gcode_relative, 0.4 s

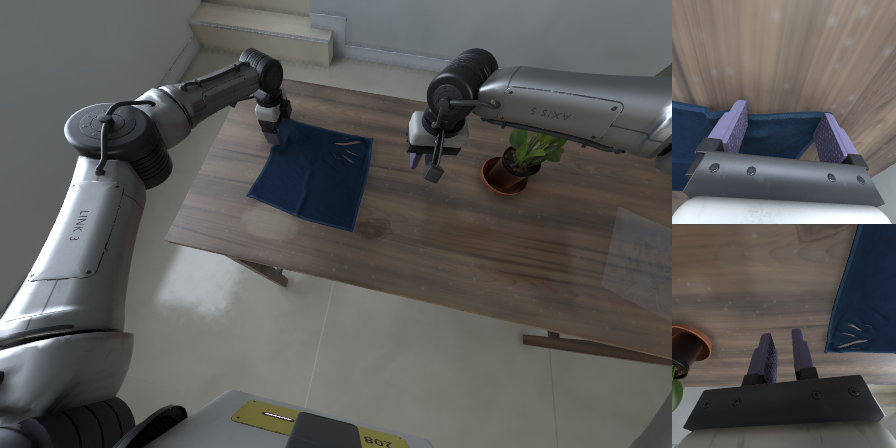R 560 -105 141, 0 0 -100, -13 99 0, 22. L 689 282 15, 0 0 -100, 100 -1 0, 83. Base. Camera 215 11 568, 36 7 -93, 20 -98 0

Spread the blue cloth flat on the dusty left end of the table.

T2 G91 G1 X8.6 Y-0.4 Z0.4 A-0.4 B-0.1 C0.0 S86.3
